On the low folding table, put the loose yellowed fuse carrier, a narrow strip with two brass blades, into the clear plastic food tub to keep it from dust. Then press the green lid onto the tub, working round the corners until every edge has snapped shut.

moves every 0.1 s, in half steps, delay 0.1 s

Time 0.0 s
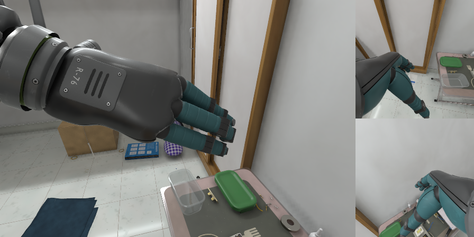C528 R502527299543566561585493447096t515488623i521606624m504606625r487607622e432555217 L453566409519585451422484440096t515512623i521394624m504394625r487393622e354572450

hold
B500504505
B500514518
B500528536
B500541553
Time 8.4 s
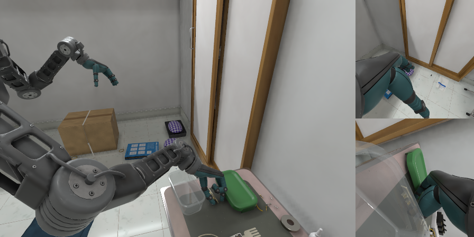C528 R534639354523577441593500536010t515529625i515564625m506543574r490540566e456566301 L411566470535585460446483417096t515512623i521394624m504394625r487393622e304572476

Rt500505500i501495500
Rt500505500i501493500
Rt500505500i501493500
Rt500505500i501493500
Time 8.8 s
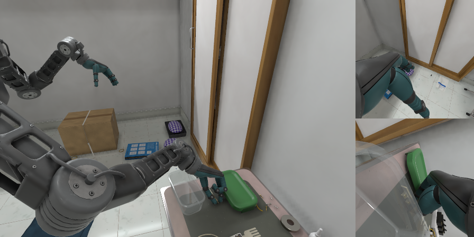C528 R534639354523577441593500536000t515536625i516558626m506543574r490540566e456566301 L411566470535585460446483417096t515512623i521394624m504394625r487393622e304572476

Rt500505500i501494499
Rt500503499
Rt501507497i501492497m500500498r500500499
Rt502511495i502487495m500500497r500500497
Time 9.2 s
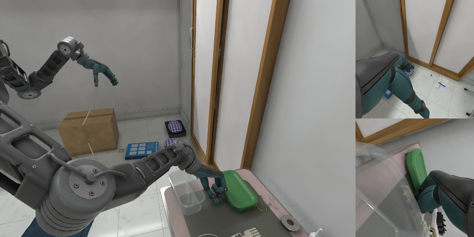C528 R534639354523577441593500536000t515539625i517554626m506543574r490540566e456566301 L411566471535585460446483417096t515512623i521394624m504394625r487393622e304572476

Rt502512495m500500497
Rm500500497r500500497
Rt501511496m500500497r500500497
Rm500500497
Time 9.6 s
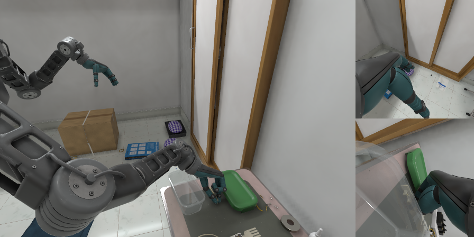C528 R534639354523577441593500536000t515539624i517553626m506543570r490540562e456566301 L411566470535585460446483417096t515512623i521394624m504394625r487393622e304572476

R497502500m500500497r500500497
hold
Rm500500497r500501497
hold
Rm500500497r500501498
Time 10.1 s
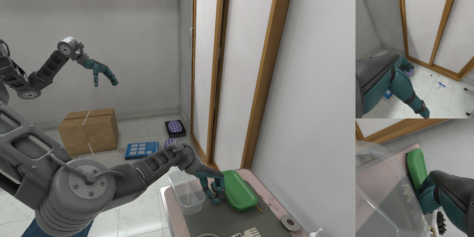C528 R534639354523577441593500536000t515540624i517553626m506544566r490541558e456566301 L411566470535585460446483417096t515512623i521394624m504394625r487393622e304572476

hold
R500490500
R500474500m500501499r500501499
R499450499500494500500
R496428499499484501500
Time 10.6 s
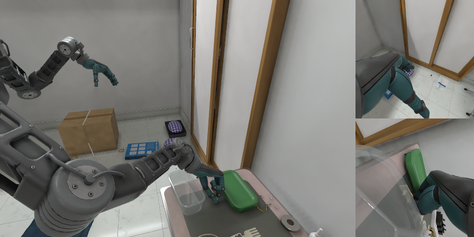C528 R534637354523577441593500536000t515540624i517553626m506544563r490542557e456565300 L411566471535585460446483417096t515512623i521394624m504394625r487393622e304572476

R493420499500474503500
R490428499499466504500
R484444499499462504500
R480456501499462504500
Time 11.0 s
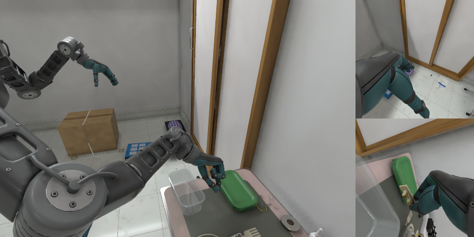C528 R533623354532577445586501551000t515540624i517553626m506544563r490542556e457558290 L411566470535585460446483417096t515512623i521394624m504394625r487393622e304572476

R476470503499462504500e499456450
R472484504500462506500e498458455
R470494503500462506500
R469500504500462506500
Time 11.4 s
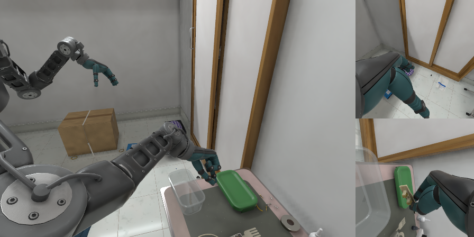C528 R528616355543578454569504572000t515540624i517553626m506544563r490542556e457550279 L411566471535585460446483417096t515512623i521394624m504394625r487393622e304572476

R469502504499462504500
R469502504500462503500
R470502503502464504500t503511497r500501500
R470502503500462506500
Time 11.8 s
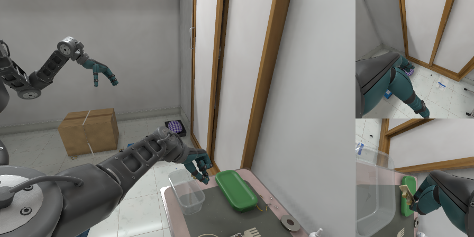C528 R523616356552579466547506588000t515540624i517553626m506544563r490542556e455543272 L411566471535585460446483417096t515512623i521394624m504394625r487393622e304572476

R470502503500462506500
R470500503499462504500
R470502503499464504500
R472502504499464504500
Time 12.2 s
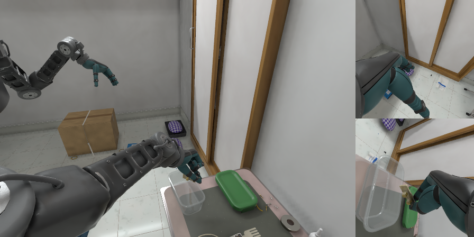C528 R517616357556580480523508597000t515540624i517553626m506544563r490543556e454537267 L411566470535585460446483417096t515512623i521394624m504394625r487393622e304572476

R478502504500468506500
R483500504500476503500
R489500501500486503500
hold
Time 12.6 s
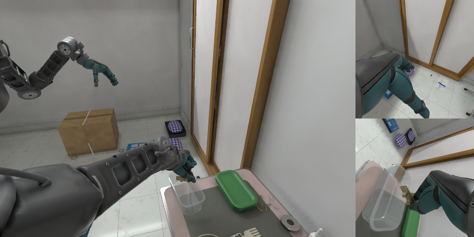C528 R512617359557582492501509600000t515540624i517553626m506544563r490543556e453533265 L411566470535585460446483417096t515512623i521394624m504394625r487393622e304572476

R499500499501498501500
hold
hold
R503516503
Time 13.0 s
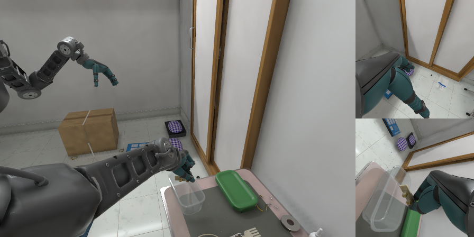C528 R511617359557582495498508600000t515540624i517553626m506544563r490543556e453532265 L411566471535585460446483417096t515512623i521394624m504394625r487393622e304572476

R506532505499500499500
R505552507499502499500
R505560507
R500562506
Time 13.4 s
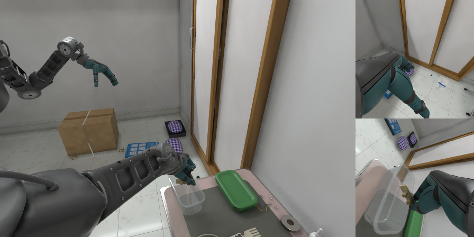C528 R512622359557582494498509600000t515540624i517553626m506544563r490543556e454536267 L411566470535585460446483417096t515512623i521394624m504394625r487393622e304572476

R499556501
R497544500
R497532500
R499526501
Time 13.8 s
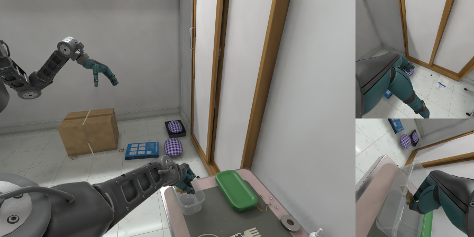C528 R512634360557582493499509600000t515540624i517553626m506544563r490543556e454543270 L411566471535585460446483417096t515512623i521394624m504394625r487393622e304572476

R500524500
R500514500
hold
Rt502509497i502490497
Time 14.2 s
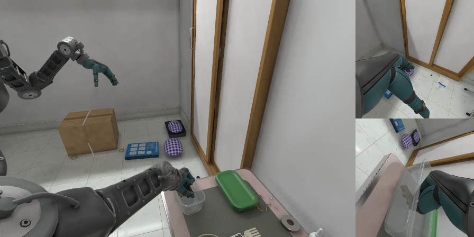C528 R512638360558582493499509600000t515540624i517553626m506544563r490543556e453546272 L411566471535585460446483417096t515512623i521394624m504394625r487393622e304572476

Rt501507497i501492497
hold
Rt501504499i500496499
Rt500501500i501500500
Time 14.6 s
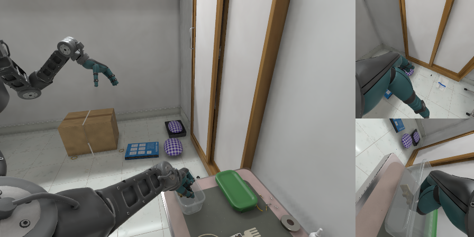C528 R512638360558582493499509600000t515539624i516553626m506544563r490543556e453546271 L411566470535585460446483417096t515512623i521394624m504394625r487393622e304572476

Rt500498500i500502500
Rt500496500i500505500
Rt500494500i498512501m500499503r500499502
Rt500494500i498514500m500500506r500497506
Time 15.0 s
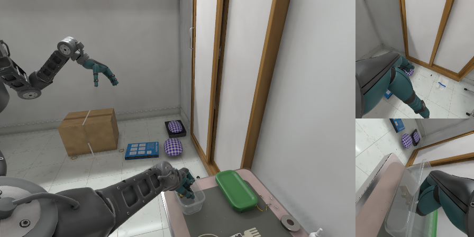C528 R512638360558582493499509600000t515535624i517554626m506544563r490543556e453546271 L411566471535585460446483417096t515512623i521394624m504394625r487393622e304572476

Rt500498500i498511499m500499507r500498505
Ri499507497m500500503r500499507
Ri500501498m500500502r500500503
Ri500497500m500500502r500499504
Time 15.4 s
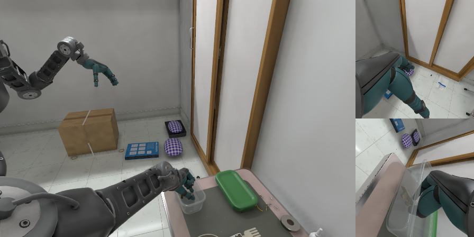C528 R512638360557582493499509600007t515532624i515565625m507544570r490541563e453546271 L411566470535585460446483417096t515512623i521394624m504394625r487393622e304572476

Ri500496501r500500503
Rm500500502r500500503
Rm500500502
Ri500499500m500500502
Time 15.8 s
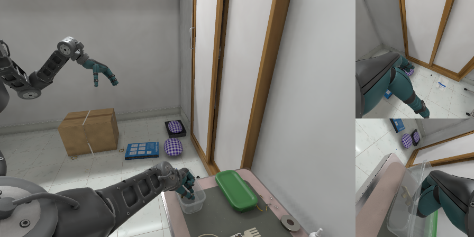C528 R512638360557582493499509600005t515533624i515561626m507543573r490540567e453546271 L411566470535585460446483417096t515512623i521394624m504394625r487393622e304572476

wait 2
R500482500
R499462501
R497432500r500500499
R497414500
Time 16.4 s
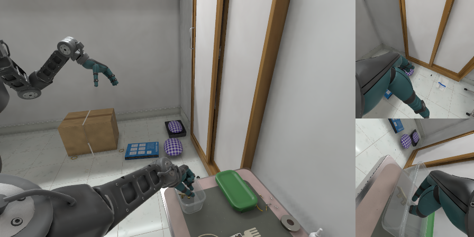C528 R511633360557582493499509600005t515533624i515561626m507543574r490540567e453544270 L411566471535585460446483417096t515512623i521394624m504394625r487393622e304572476

R503404503500508500500
R512414505500516500500
R523444510501526499500
R533474511503534497500
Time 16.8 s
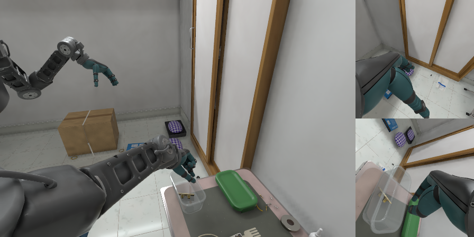C528 R513615360557581489506509599004t515533624i515561626m507543574r490540566e453536266 L411566470535585460446483417096t515512623i521394624m504394625r487393622e304572476

R536496511501538499500e513528528
R539498511501538499500
R540496512503538497500
R539498511503538497500
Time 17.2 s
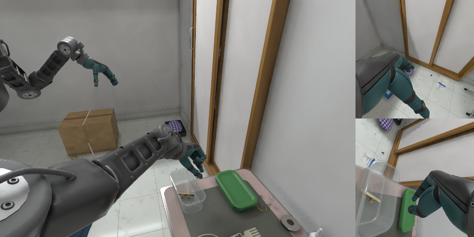C528 R520614362553581476531507595004t515533624i515561626m507543574r490540566e456540271 L411566471535585460446483417096t515512623i521394624m504394625r487393622e304572476

R539498511501538499500
R539500511501538499500
R542502511501538499500
R543504512503538497500
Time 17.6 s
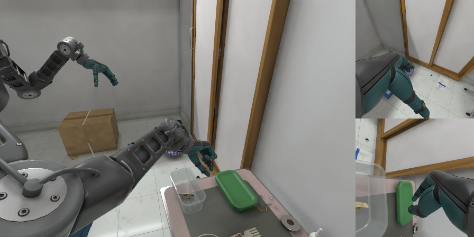C528 R528613364546581464555505583004t515533624i515561626m507543574r490540566e458547279 L411566470535585460446483417096t515512623i521394624m504394625r487393622e304572476

R543506512501538496500
R544510511500538497500
R546514512501538499500
R549514512503538497500
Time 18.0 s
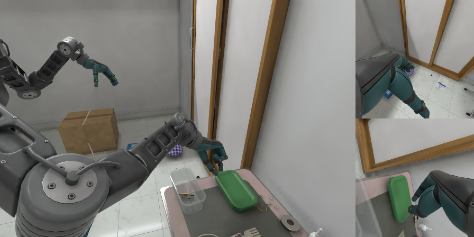C528 R536615365536581454576504565004t515533624i515561626m507543574r490540566e460555290 L411566470535585460446484417096t515512623i521394624m504394625r487393622e304572476

R549516512503536497500
R549516512501536499500
R547518510501536499500
R543516509500534497500
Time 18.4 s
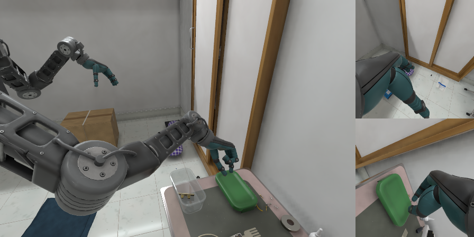C528 R545618367524582447590502544004t515533624i515561626m507543574r490540566e462559305 L411566470535585460446484417096t515512623i521394624m504394625r487393622e304572476

R534512507501526496500
R524508506500518497500
R513506501501510499500
hold
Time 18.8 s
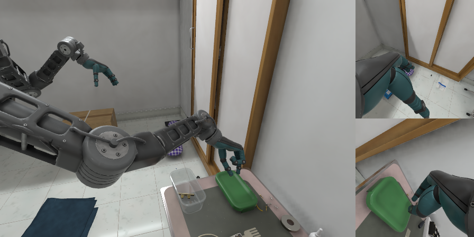C528 R551621368515582444596501528004t515533624i515561626m507543574r490540566e463560319 L411566471535585461446484417096t515512623i521394624m504394625r487393622e304572476

hold
hold
hold
Rt500498500i500504500m499500501
Rt500483503i499522501m499503511r500500505
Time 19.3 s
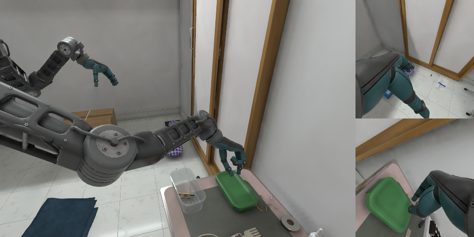C528 R552621368515582445596500527004t515533624i515561626m507543574r490540566e463560320 L411566470535585460446483417096t515512623i521394624m504394625r487393622e304572476

Rt500458499i500546495m497527535r498509529
Rt500443487i500557484m497565538r496547548
Rt498452482i505544482m497578520r494576536
Rt497471483i506523487m501555500r496578506
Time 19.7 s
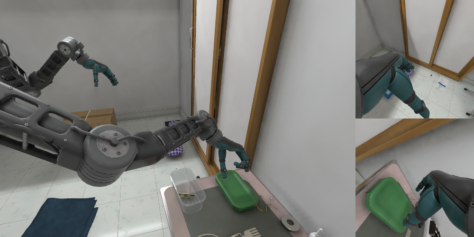C528 R552621368515582445596500527079t515493624i515605621m504570610r488551599e463560320 L411566470535585460446483417096t515512623i521394624m504394625r487393622e304572476

Rt501488490i505509494m501524494r502546490
Rm501510495r503518491
Rt502498498i501502498r503506496
R501508499t500507507i500488510m500490509r501489509
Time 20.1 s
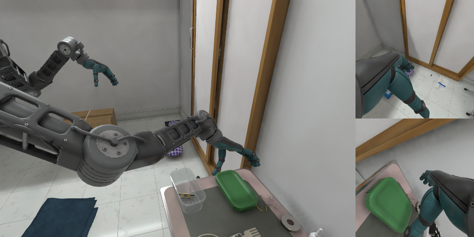C528 R552621368515582445596500527096t515464607i521629608m504627610r487628606e463560320 L411566470535585460446483417096t515512623i521394624m504394625r487393622e304572476

R504522493t500512510i500488510m500489510r500489509
R505540488i500487510m500488510r500488509
R506554484t500509505i500493505m500494504r500495503e496506513
R505558486i500493504m500494504r500496503
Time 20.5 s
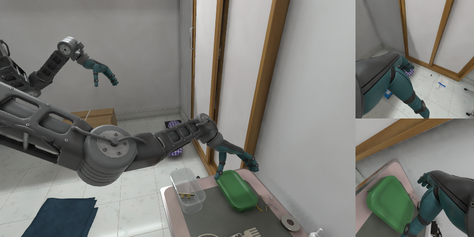C528 R552625367515582445596500527096t515474615i521618617m504618619r488618614e463561321 L411566471535585460446483417096t515512623i521394624m504394625r487393622e304572476

R505550491t500504502m500495502r500496503
R503540497t500503502r500496503
R500534500i500498501m500498501
R500526500t500505501i500493502m500496501
